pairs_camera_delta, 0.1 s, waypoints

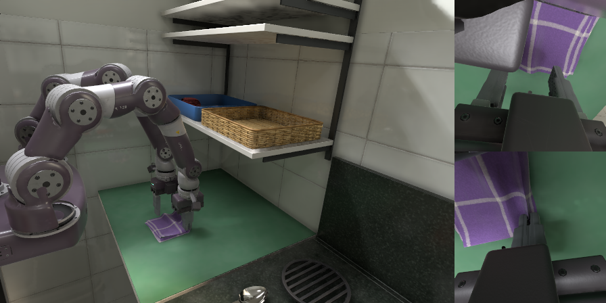R -139 254 943, -9 92 38, 83 -14 54, 2. L -224 209 993, -6 96 28, -79 12 -59, 56. Base. Camera 1415, 6 -94 -33

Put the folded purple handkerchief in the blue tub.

R: position x=+0 y=+0 z=+0 rotation rx=+0.3 ry=+0.5 rz=-0.2 grip=-2 | L: position x=+28 y=-8 z=+20 rotation rx=-0.6 ry=+3.7 rz=-0.8 | base forward=+0 left=+0 turn_left=+0.0
